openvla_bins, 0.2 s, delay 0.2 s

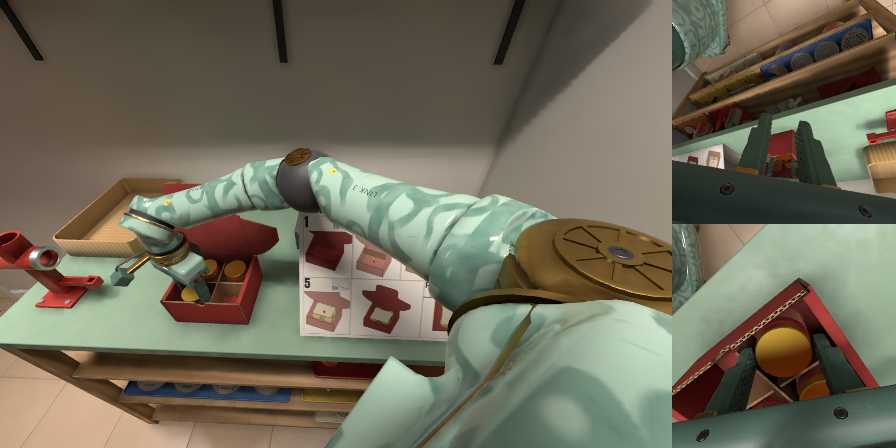R -316 149 593, -1 75 66, -89 -31 34, 56. L -509 235 253, 25 48 84, -75 -46 48, 24. Base. Head -48 42. Camera 581, 0 -74 -67

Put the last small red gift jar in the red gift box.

129 117 118 128 128 129 131 128 128 128 128 128 128 56 128 128 128 128 128
